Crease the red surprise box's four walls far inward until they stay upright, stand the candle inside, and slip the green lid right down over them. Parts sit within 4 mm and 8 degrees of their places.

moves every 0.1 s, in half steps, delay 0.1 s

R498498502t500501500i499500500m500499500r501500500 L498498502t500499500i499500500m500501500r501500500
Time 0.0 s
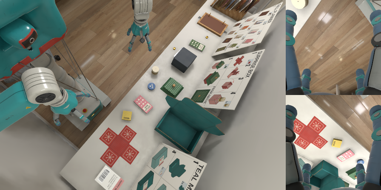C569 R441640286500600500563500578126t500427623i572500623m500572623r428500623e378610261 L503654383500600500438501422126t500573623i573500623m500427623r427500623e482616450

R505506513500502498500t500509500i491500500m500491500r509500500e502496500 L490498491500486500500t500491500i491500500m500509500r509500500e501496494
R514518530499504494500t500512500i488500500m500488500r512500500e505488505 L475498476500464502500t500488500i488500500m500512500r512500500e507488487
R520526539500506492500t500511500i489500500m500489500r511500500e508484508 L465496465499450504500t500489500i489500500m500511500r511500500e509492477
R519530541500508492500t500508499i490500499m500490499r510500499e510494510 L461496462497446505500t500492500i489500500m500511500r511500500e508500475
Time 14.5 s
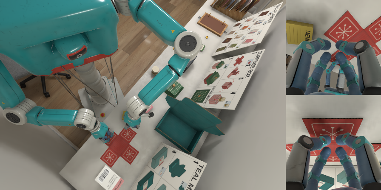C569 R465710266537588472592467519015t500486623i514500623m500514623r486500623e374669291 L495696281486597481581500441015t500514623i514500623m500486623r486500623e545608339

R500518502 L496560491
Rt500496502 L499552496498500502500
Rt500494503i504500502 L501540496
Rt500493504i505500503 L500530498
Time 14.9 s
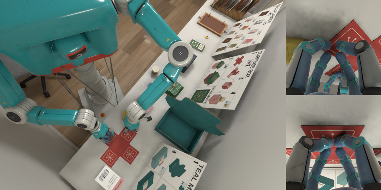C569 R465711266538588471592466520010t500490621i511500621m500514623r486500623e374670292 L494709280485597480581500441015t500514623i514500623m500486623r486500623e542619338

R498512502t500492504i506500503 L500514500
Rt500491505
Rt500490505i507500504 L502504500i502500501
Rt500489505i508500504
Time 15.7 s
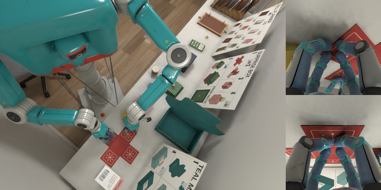C569 R465711267538588471592466520011t500490621i511500622m500514623r486500623e373670292 L494711279485597479581500441014t500514623i513500623m500486623r486500623e541622338

Rt500485506i512500505 L489500483
Rt500484506
Rt500484506i513500505 L494502492
Rt500483506i513500505
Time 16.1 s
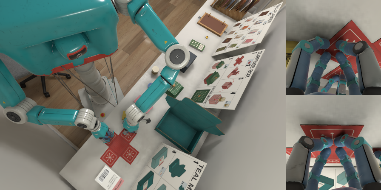C569 R465711267538588471592466520012t500489621i511500622m500514623r486500623e373670292 L493711277485597479581500441016t500514624i517500624m500485624r486500623e539622336

Rt500482506i514500505 Lt500500499i498500500m500500499
L497504497497500503500
Rt500482507i515500505 L500500500485500511500i497500500
Rt500482507 L503496505475500521500i496500500
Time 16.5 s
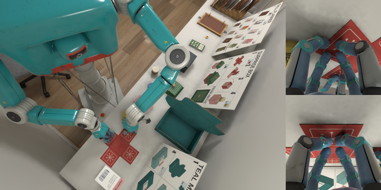C569 R465710267539588471592466520013t500488622i512500622m500514623r486500623e374670292 L493710277483595475581499441015t500514623i518500624m500486623r486500623e541622338

Rt500481507i515500505 L503484505470500524500i495500499
Rt500481506 L500472502468500523500e541508552
L497462497468500525500i494500498e536508549
L492458492470502524500
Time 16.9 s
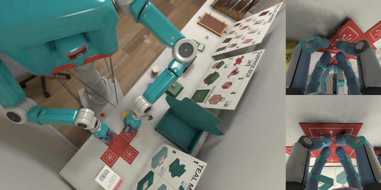C569 R466710267539588471592466520014t500487623i514500623m500514623r486500623e374670291 L494706278469585457581499441015t500514623i519500625m500485623r486500623e548624347

L486458482475502519500i491500497
Ri514500504 L477460474482500514500
Rt500483505 L468470462494500507500i492500497
Ri513500504 L463478455504500499500i498500499
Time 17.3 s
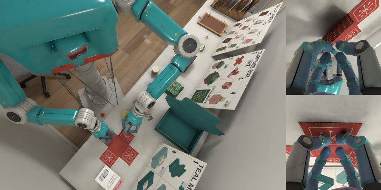C569 R466710267539588471592466520015t500486623i515500623m500514623r486500623e374670291 L491698274460573445581500441015t500514623i511500622m500485623r486500623e552626354

L466480451512500491500i502500501e459470435
Rt500484505 L469484454518500486500i504500502e450462429
L471490456513500489500e452476442
Rt500485505 L472502459507500495500e456498457
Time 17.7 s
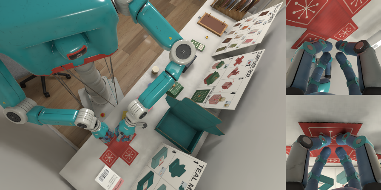C569 R466710267539588471592466520015t500486623i515500623m500514623r486500623e374670292 L482694263465581453581500441015t500514623i513500623m500485623r486500623e542620338

L477512458502500498500e459512466
L480520454500500498500i501500500e456518467
L484530455503500497500
Rt500486505i512500505 L486540462505500495500
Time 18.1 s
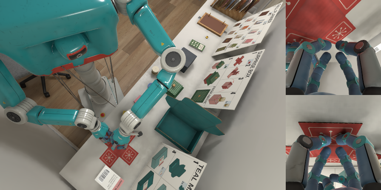C569 R466710267539588471592466520015t500486623i515500623m500514623r486500623e374670291 L478698254466582454580500441015t500514623i514500623m500485623r486500623e534622332

L490546473507498495500
L492546482507498495500
L494530490503500497500
Rt500487505
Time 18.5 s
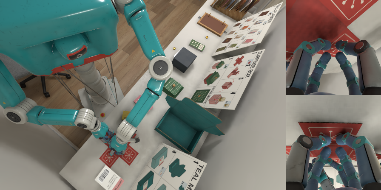C569 R466710267539588471592466520015t500486623i515500623m500514623r486500623e374670291 L476708249469586459581501441015t500514623i514500623m500485623r486500623e524629327

hold
hold
hold
Ri512500504 L502494500502500498500
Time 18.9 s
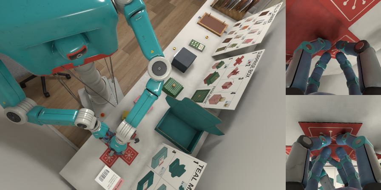C569 R466710267539588471592466520015t500486623i515500623m500514623r486500623e374670291 L476709249469586458581500441015t500514623i514500623m500485623r486500623e523630327

Rt500488504 L508470510507500495500
L516444520512500491500
L526438531518500486500
L530444540524500483500
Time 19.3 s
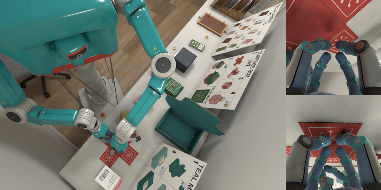C569 R466710267539588471592466520015t500486623i515500623m500514623r486500623e374670291 L479701252474590464581500441015t500514623i514500623m500485623r486500623e526624327

L530448540529500480500
Rt500489505 L527450535529498480500
Ri511500505 L517466522522486486500
L508486510514472493500
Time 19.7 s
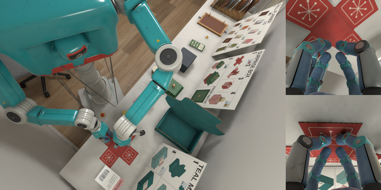C569 R466710267539588471592466520015t500486623i515500623m500514623r486500623e374670291 L485690261487598482582500443015t500514623i514500623m500485623r486500623e528612326

Rt500489504i511500504 L503496505511466496500
L503494503509466498500
L503494503509466498500
L503494503509466498500
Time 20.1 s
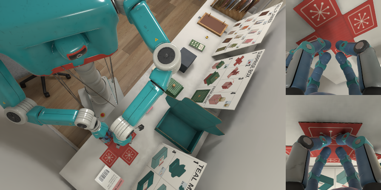C569 R466710267539588471592466520015t500486623i515500623m500514623r486500623e374670291 L486689263494599488595502468015t500514623i514500623m500485623r486500623e525608324

Rt500490504 L502494502509466498500
L503494503509466498500
L503494503509466498500
L503494505509466498500
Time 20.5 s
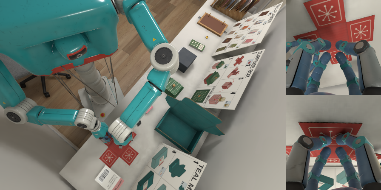C569 R466710267539588471592466520014t500486623i515500623m500514623r486500623e374670291 L487688263498600493600501491015t500514623i514500623m500485623r486500623e524608323

L503494505509468498500
Ri510500504 L503494503509470498500
L502496500506480499500
hold
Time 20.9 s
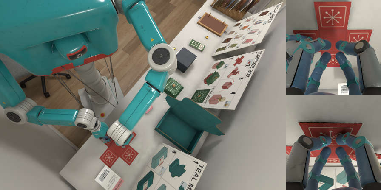C569 R466710267539588471592466520014t500486623i515500623m500514623r486500623e374670291 L487687265500600500599500514015t500514623i514500623m500485623r486500623e522607322

hold
L505506507494514501500
L509512514487526503500
Rt500491503 L510514519487530505500
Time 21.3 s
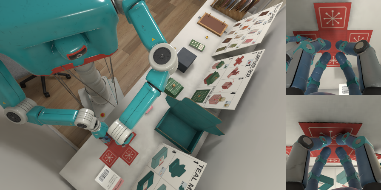C569 R466710267539588471592466520014t500486623i515500623m500514623r486500623e374670291 L488688266500600497600501509015t500514623i514500623m500485623r486500623e523607323

Ri510500503 L508514518487530505500
L509514516487530503500e530496519
L508514518487530503500
L508512518485530505500
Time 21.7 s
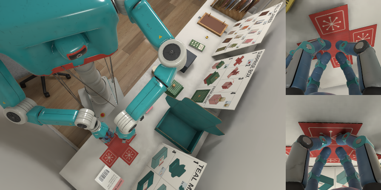C569 R466710267539588471592466520014t500486622i515500623m500514623r486500623e374670291 L490691269495599487599503486015t500514623i514500623m500485623r486500623e530607327

L509514516487530505500
Rt500491504 L509514516487530503500
Ri509500504 L509514516487530503500
L509514516487528505500
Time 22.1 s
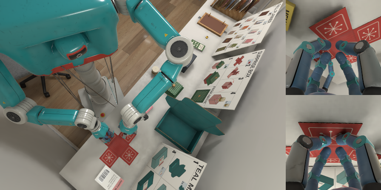C569 R466710267539588471592466520014t500486622i515500623m500514623r486500623e374670292 L491694273488597478593503463015t500514623i514500623m500485623r486500623e537608332

L509514516485528505500
L509514516485530503500
L509512516487528503500
L506508510493516503500
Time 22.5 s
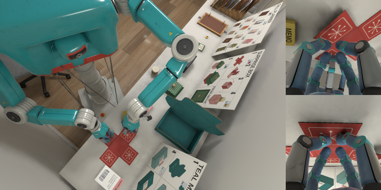C569 R466710267539588471592466520014t500486622i515500623m500514623r486500623e374670292 L493698277480594471582500443015t500514623i514500623m500485623r486500623e543610338

hold
hold
L500500500500500500500
hold
